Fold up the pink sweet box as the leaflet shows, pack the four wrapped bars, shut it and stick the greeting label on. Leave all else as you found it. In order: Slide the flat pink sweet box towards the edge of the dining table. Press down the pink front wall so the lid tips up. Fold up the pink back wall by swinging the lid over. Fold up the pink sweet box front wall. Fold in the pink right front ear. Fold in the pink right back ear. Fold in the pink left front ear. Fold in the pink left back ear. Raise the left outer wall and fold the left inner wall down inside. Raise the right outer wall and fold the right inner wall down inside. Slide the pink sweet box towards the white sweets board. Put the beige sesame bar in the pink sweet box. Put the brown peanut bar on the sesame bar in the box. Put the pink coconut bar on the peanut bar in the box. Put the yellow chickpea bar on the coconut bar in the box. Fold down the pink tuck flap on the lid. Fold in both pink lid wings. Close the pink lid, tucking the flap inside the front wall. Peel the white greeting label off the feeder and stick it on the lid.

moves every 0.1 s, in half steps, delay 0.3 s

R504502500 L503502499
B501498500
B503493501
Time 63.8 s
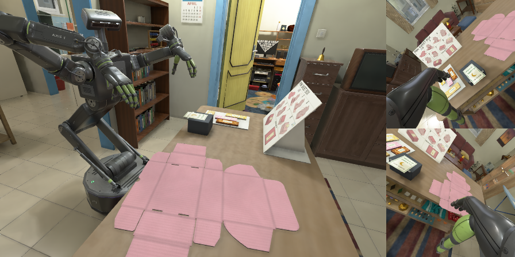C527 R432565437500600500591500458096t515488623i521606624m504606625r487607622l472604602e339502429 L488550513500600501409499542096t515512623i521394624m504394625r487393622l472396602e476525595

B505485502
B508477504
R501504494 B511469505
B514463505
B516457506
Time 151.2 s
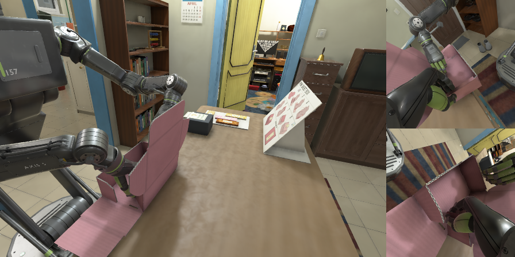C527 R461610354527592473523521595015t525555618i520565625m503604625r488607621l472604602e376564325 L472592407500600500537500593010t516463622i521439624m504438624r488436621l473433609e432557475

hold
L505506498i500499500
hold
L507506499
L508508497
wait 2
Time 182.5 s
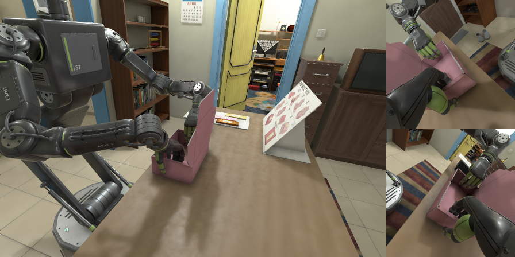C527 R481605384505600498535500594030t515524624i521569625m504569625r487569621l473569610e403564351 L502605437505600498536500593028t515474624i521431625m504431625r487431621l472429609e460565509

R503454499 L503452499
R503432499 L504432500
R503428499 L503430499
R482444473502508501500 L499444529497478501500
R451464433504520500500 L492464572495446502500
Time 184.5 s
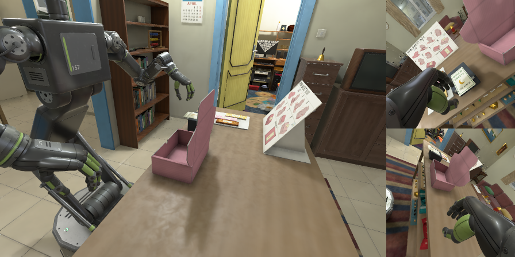C527 R439577330507600506579491560031t515523624i521570625m504570625r487570621l473572609e350541327 L490577495510599496408511539031t515476624i521430625m503430626r487430621l472427609e423567558

hold
L504504497
hold
hold
hold
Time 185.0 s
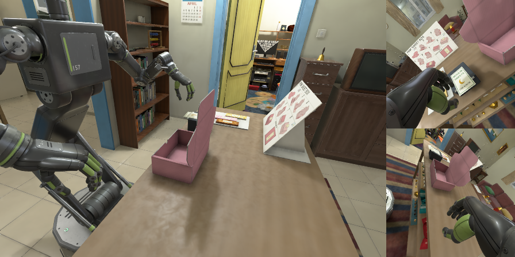C527 R439577330507600505579491560031t515523624i521570625m504570625r487570621l473572609e350541327 L490577495510599496409510539031t515476624i521430625m503430626r487430621l472427609e423567558

Lt500502501i500497501
Lt500510502i501488502m501493501r501506497l500502500
Lt500522502i501479502m501481502r501519485l503516494
Lt500530499i502471499m502472501r502528465l507532477
Lt501526497m502472499r502522452l506530459
Li501486497m502482498r502510466l503515460
Lt500506498m501492498
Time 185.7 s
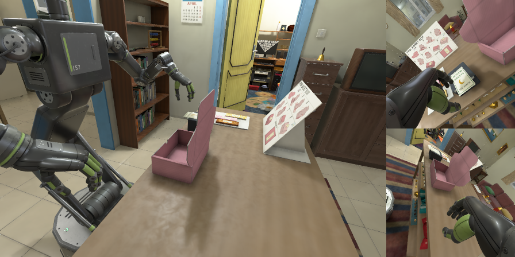C527 R439577330507600505579491560031t515523624i521570625m504570625r487570621l473572609e350541327 L490577495510599496409510539062t515492627i522413628m504417627r488445611l474439606e423567558

Ll500499491
L503502499r500499496l500499497
hold
Lr500500498
Lr500500499
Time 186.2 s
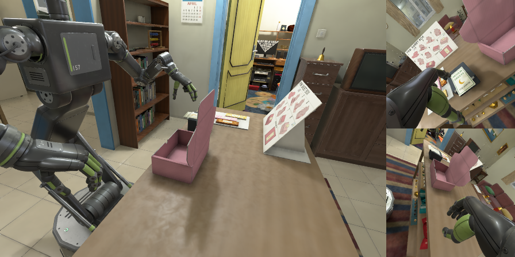C527 R439577330507600505579491560031t515523624i521570625m504570625r487570621l473572609e350541327 L490577495510599496409510539096t515512623i523394624m506394625r490461570l479462561e423567558

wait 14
R505502498500502500500
hold
hold
hold
hold
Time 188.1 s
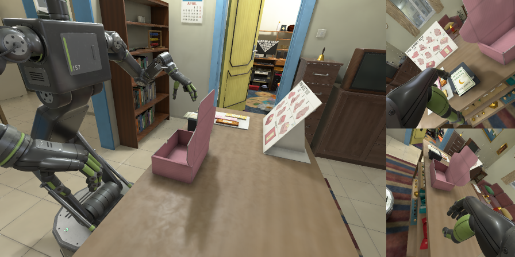C527 R439577330507600505579491560031t515523624i521570625m504570625r487570621l473572609e350541327 L490577495510599496409510539096t515512623i523394624m506394625r490460566l479461560e423567558

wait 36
B501505498
B504516492
B507530484
R512500506 B510542478
B512552474
R513502502 B514557471
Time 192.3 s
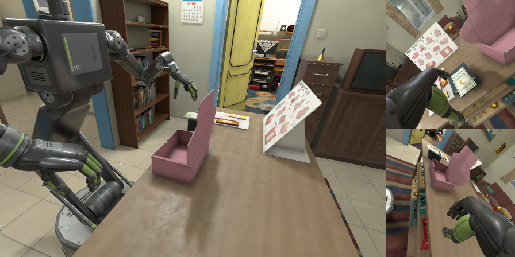C527 R439577332507600506581491558031t515523624i521570625m504570625r487570621l473572609e350541330 L492577496510599497409511541096t515512623i523394624m506394625r490460566l479461560e426567560

B515559469
B515556470
B515550472
R499498506 B511540478
R498500504 B507529486
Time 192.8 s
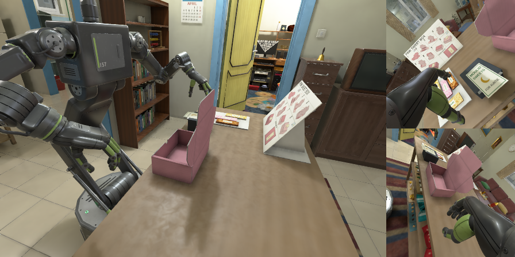C527 R444578351507600505586491550031t515523624i521570625m504570625r487570621l473572609e354541356 L513577509509599495414510549096t515512623i523394624m506394625r490460566l479461560e450567578

B503515493
R497504496
hold
hold
hold
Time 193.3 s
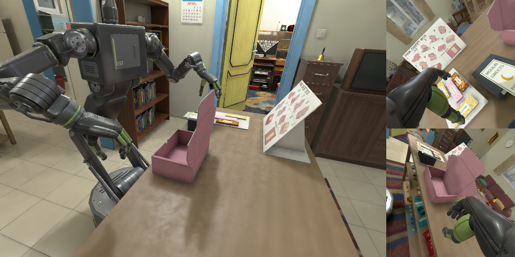C527 R447577361508600504589491545031t515523624i521570625m504570625r487570621l473572609e356541375 L526578515508599494417510555096t515512623i523394624m506394625r490460566l479461560e469567590

hold
hold
L503504499
hold
hold
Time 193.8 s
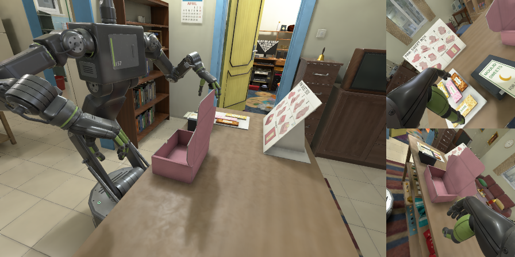C527 R446577361508600504589491545031t515523624i521570625m504570625r487570621l473572609e355541374 L525577514509599495417510555096t515512623i523394624m506394625r490460566l479461560e468567590

hold
hold
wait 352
L512544515503486504500t500485501i500513501m500509500
L521582529503470508500t500483501i500515501m500512500
L525600535502464510500t500485501i500513500m500512500
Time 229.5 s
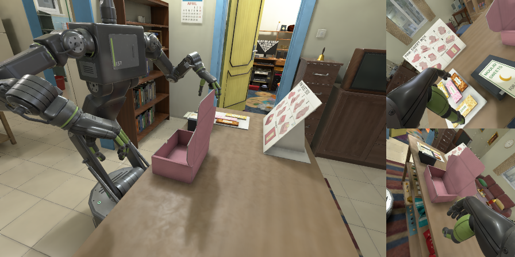C527 R446577361508600504589491545031t515523624i521570625m504570625r487570621l473572609e355541375 L525577514509599495417510555096t515512623i523394624m506394625r490460566l479461560e468567590

L523598534503466508500i500511500m500512500
L517590529505480507500t500493500i500506500m500512500
L509574522505492507500t500495500i500505500m500505500
L504544513502498505500t500499500i501500500
Lt500495500i500504500m500502500l500500499
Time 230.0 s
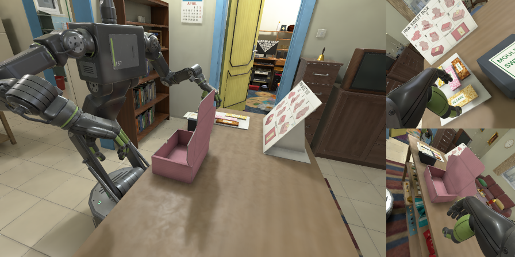C527 R446577361508600504589491545031t515523624i521570625m504570625r487570621l473572609e355541375 L529598521503600498405503532066t515494624i523414625m506411625r490460566l479461560e460573587

Lt500501500i500501500m500501500
Lt500493500i500504500m500504500r500500499
L503504499t500501500i500499500m500501500r499500500
Li500499500m500501500l500500501
L501504503
L499506506
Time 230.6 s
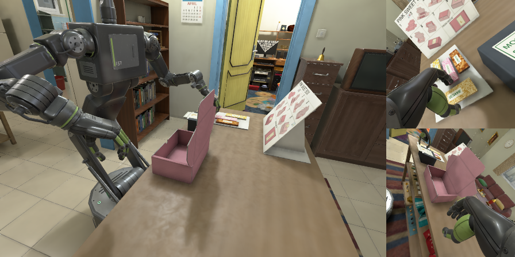C527 R446577361508600504589491545031t515523624i521570625m504570625r487570621l473572609e355541375 L530605524500600500405500531056t515488624i524418625m506416625r490460566l479461559e457574587

L496510507
L496512507500502500500
L500512504
L501514503
L502516501
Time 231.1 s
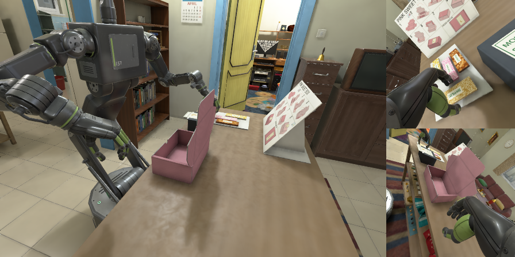C527 R446577361508600504589491545031t515523624i521570625m504570625r487570621l473572609e355541375 L529606524500600500405500531057t515489624i524417625m506417625r490460566l478461560e456574588

L503516499
L504516500
L502516501
L502514501
L502514501
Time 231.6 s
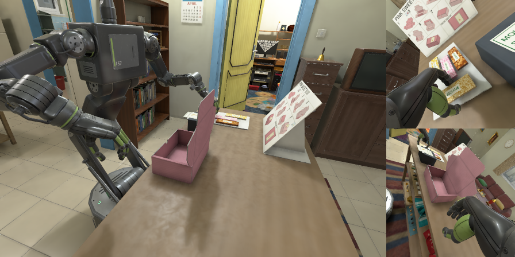C527 R446577361508600504589491545031t515523624i521570625m504570625r487570621l473572609e355541375 L528608525500600500405500531057t515489624i524417625m506417625r490460566l478461560e455574588

L502504501
hold
hold
hold
hold
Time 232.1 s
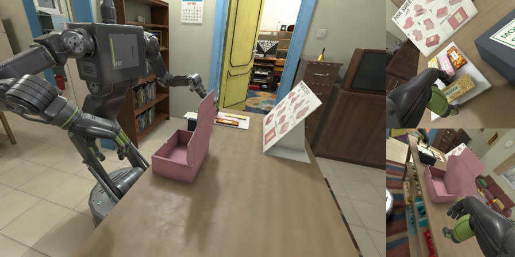C527 R446577361508600504589491545031t515523624i521570625m504570625r487570621l473572609e355541375 L528610525501600500405501531057t515489624i524417625m506417625r490460566l478461560e454575588

hold
Lt500499500i500501500m500501500
Lt500488500i500512500m500512500
hold
Lt500489500i500512500m500512500
Lt500499500i500500499m500500499
Lt501493499i500501500m500501499r501500498l501500498
Lt501487497i499503499m500503498r501500497
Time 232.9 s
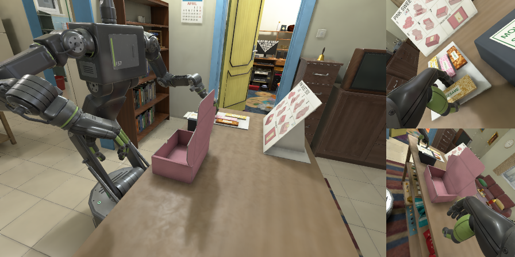C527 R446577361508600504589491545031t515523624i521570625m504570625r487570621l473572609e356541375 L528610525500600500405500531042t515482625i524425626m506425625r490460566l478461560e454575588

Li499505499l501500497
Lt501487498i499508499m500508499r500500497l501500497
Lr500500497
Lr500500497l500500498
Lr500500497l500500498
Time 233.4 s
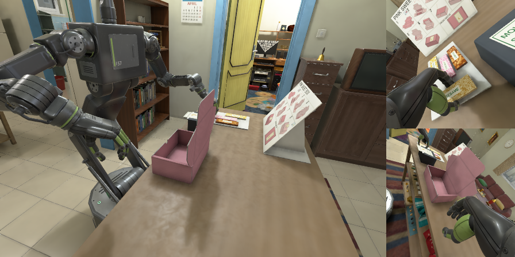C527 R446577361508600504589491545031t515523624i521570625m504570625r487570621l473572609e356541375 L528610525500600500405500531041t515481624i524425625m506425625r491460564l479461558e454575588

hold
Lt501486497r500499497l500499498
hold
hold
Lt501486498r499499499l500499498
hold
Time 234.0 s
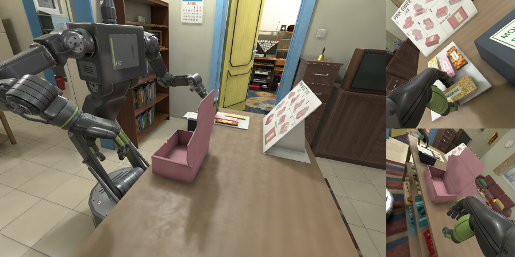C527 R446577361508600504589491545031t515523624i521570625m504570625r487570621l473572609e356541375 L528610525500600500405500531040t515482624i524426626m507426625r491460559l479460554e454575588

L504506502
Lr500499499l500499499
L503506504
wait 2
L504504502
L503488499502498501500
L504468497
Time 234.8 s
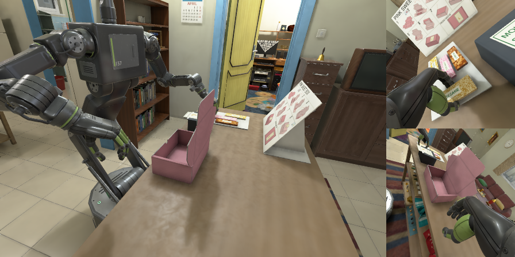C527 R446577361508600504589491545031t515523624i521570625m504570625r487570621l473572609e356541375 L528610525500600500405500531040t515482624i524426626m507426625r490458556l478458551e454574588

L503446490499500497500
L500432478496500494500
L488420431497500492500
L474418384497502492500
L463446360498502495500
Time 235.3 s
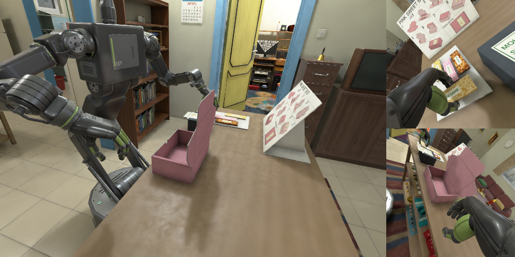C527 R446577361508600504589491545031t515523624i521570625m504570625r487570621l473572609e356541375 L528602524501600500405501531040t515482624i524426626m507426626r490458556l478458551e457574588

L455480358499502497500
L452500359
L454502360498502499500
L454502360496502498500
L454502360
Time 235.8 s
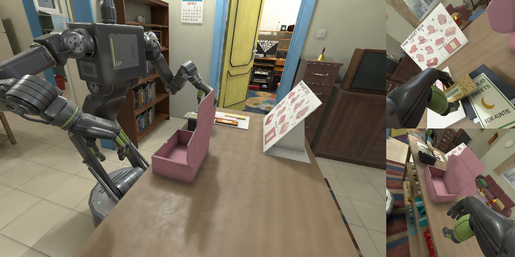C527 R446577361508600504589491545031t515523624i521570625m504570625r487570621l473572609e355541375 L520587492507600499405507532040t515482624i524426626m507426626r490458556l478458551e471581565

L453502362499500497500
L453502362
L458504367499502502500e496474384
L461506368499502506500e523452397
L464508372501502507500e540434404
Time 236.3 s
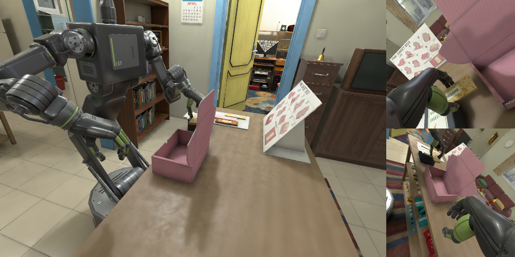C527 R446577361508600504589491545031t515523624i521570625m504570625r487570621l473572609e355541375 L507587454509600498406510532040t515482624i524426626m507426626r490458556l478458551e472584530

L465512379501502507500e536424406
L473532403502502510500e525436428
L482554433503500513500e518450451
L492570467e517472480
L500572491499500506500e518486500
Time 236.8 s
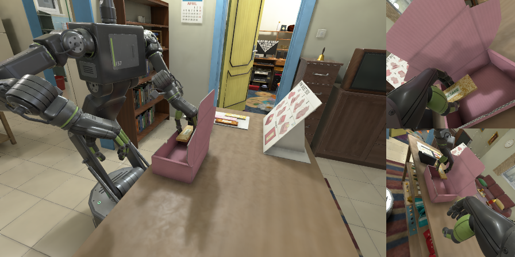C527 R446577361508600504589491545031t515523624i521570625m504570625r487570621l473572609e355540375 L496589420505600499406505533040t515482624i524426626m507426626r490458556l478458551e477571503

L504574504e518492509
L504568504e513490505
L503544504e506494501
L502516501e500496496
hold
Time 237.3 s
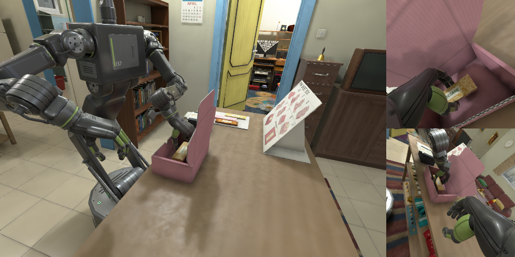C527 R446577361508600504589491545031t515523624i521570625m504570625r487570621l473572609e355541375 L494607413500600501406500533040t515482624i524426626m507426626r490458556l478458551e483564498

hold
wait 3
L502500501
hold
hold
hold
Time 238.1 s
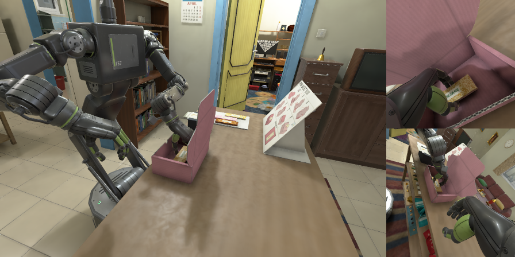C527 R446577361508600504589491545031t515523624i521570625m504570625r487570621l473572609e355540375 L494610413500600501406499533040t515482624i524426626m507426626r490458556l478458551e484563498

L504506502
L502510501e501494494
L502512501e504492493
L503512499e505490494
L502514501498500499500e503492495
L502502501500500500500e497498496
hold
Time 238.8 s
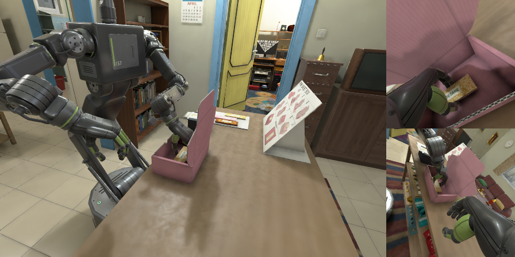C527 R446577361508600504589491545031t515523624i521570625m504570625r487570621l473572609e355541375 L494611413500600501406500533040t515482624i524426626m507426626r490458556l478458551e484562498

hold
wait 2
Lt502486498i500506499m499507498r500499500
Lt502487498
Lt501494499i500503499m500503499
Lt499500500i499500500m501500500r500501500
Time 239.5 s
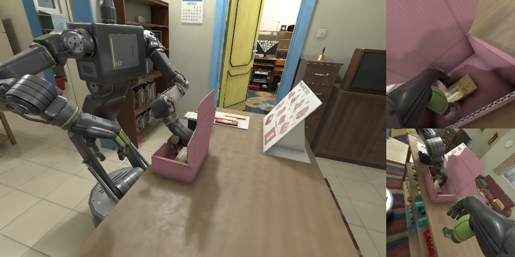C527 R446577361508600504589491545031t515523624i521570625m504570625r487570621l473572609e355541375 L494612413500600501406500533040t515482624i524426626m507426626r490458556l478458551e485562498

Lt499502500i500498500m501497500
Lt499504500i500496500m500495500
Lt500508500i500491500m500490500r500501502l500501502
Lt500506500i500493500m500493500r500501504l500501503
Lt500503500m500496500r500501507l501502506
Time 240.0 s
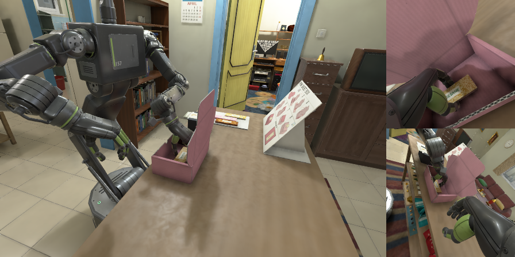C527 R446577361508600504589491545031t515523624i521570625m504570625r487570621l473572609e355541375 L494612413500600501406500533043t515484625i524425626m507425626r490458556l478458550e485562498

Ll500501503
L504484502r500500504e510486494
L502454501l500500502e527462491
L502432501r500500502e536444487
L502428501500500500500e534440486
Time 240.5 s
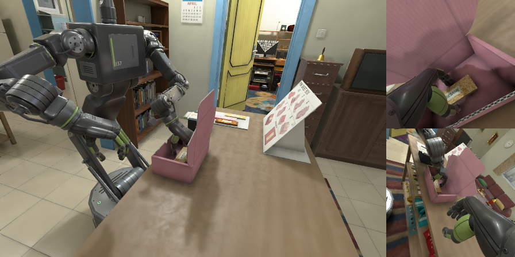C527 R446577361508600504589491545031t515523624i521570625m504570625r487570621l473572609e355541375 L494612413500600500406500533058t515490625i524417626m507417626r490460562l478460556e485562498

L504430513502500496500r500500502l500500502e529450492
L511430530504500488500
L524448564503510486500
L533476602501528489500l501501501
L541496626499542493500e572492646
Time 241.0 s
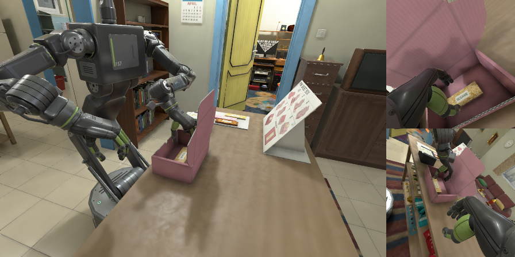C527 R446577361508600504589491545031t515523624i521570625m504570625r487570621l473572609e355541375 L494595414501600501406501533058t515490625i524417626m507417626r490460565l478460558e494550497

L542500633498546495500e560484665
L553502630499550497500e543470681
L571506626502556501500e523454693
L584506621504560502500e502438687
L585506615504560502500e482434664
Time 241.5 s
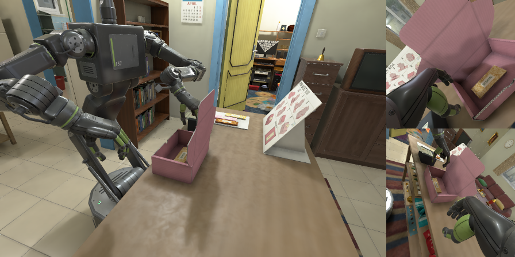C527 R446577361508600504589491545031t515523624i521570625m504570625r487570621l473572609e355541375 L503587441511599498418510556058t515490625i524417626m507417626r490460566l479461560e509546527

L580504608502556501500e472432630
L570504592502546501500
L562504576502540501500
L559504570502538501500
L558504567502538501500
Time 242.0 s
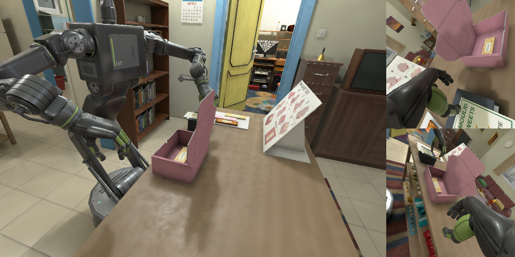C527 R446577361508600504589491545031t515523624i521570625m504570625r487570621l473572609e355541375 L521588472509600495458508590058t515490625i524417626m507417626r490460566l479461560e507531572

L555506559504540502500
L557506556504542500500
L561506558504546500500
L560514555504546500500
L545542532504534500500
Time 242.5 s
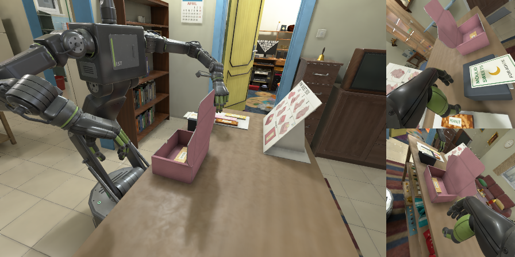C527 R446577361508600504589491545031t515523624i521570625m504570625r487570621l473572609e355541375 L537588491506600494491506599058t515490625i524417626m507417626r490460566l479461560e503524583

L526570506504520500500
L519584494505512498500e514528460
L519578494504508497500e513524462
L513548497e506516479
L504518500501502498500
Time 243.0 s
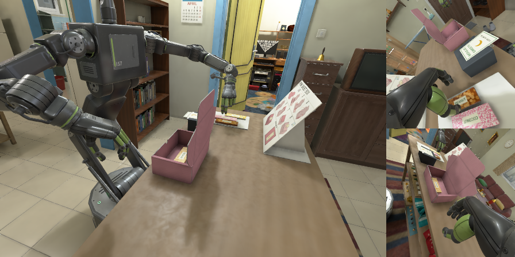C527 R446577361508600504589491545031t515523624i521570625m504570625r487570621l473572609e355541375 L548593502504600496523503597058t515490625i524417626m507417626r490460566l479461560e506530576

hold
hold
hold
L505506498502504501500
L504510497502506501500
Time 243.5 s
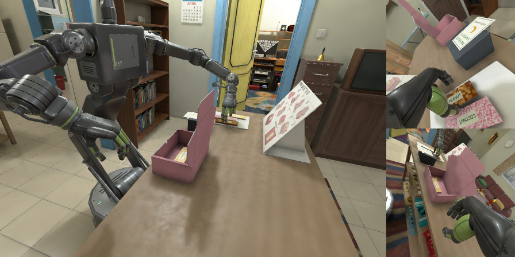C527 R446577361508600504589491545031t515523624i521570625m504570625r487570621l473572609e355541375 L550606501505600498528501596058t515490625i524417626m507417626r490460566l479461560e507534571

L504514497
L503516499
L503516499
L502514501
L502504501
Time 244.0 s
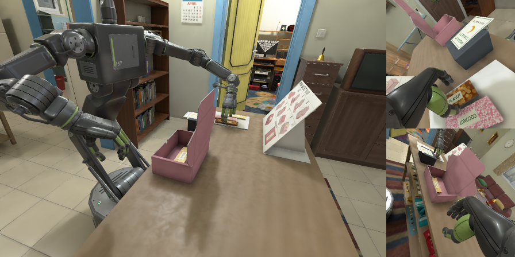C527 R446577361508600504589491545031t515523624i521570625m504570625r487570621l473572609e355541375 L551607500505600499531500595058t515490625i524417626m507417626r490460566l479461560e508534569

Lt500499500
L504504502
hold
hold
hold
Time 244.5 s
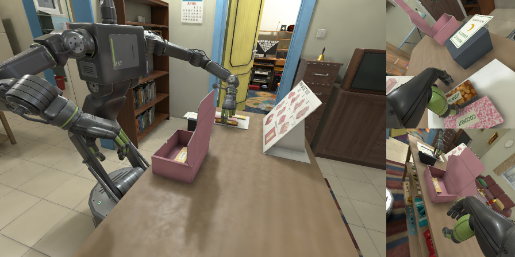C527 R446577361508600504589491545031t515523624i521570625m504570625r487570621l473572609e355541375 L550608500505600499531499595058t514490625i524417626m507417626r490460566l479461560e508535569

hold
L504500502
L504496502t501500500
L503492499
L502494496
L503502495499502502500
L503510495
L504514497
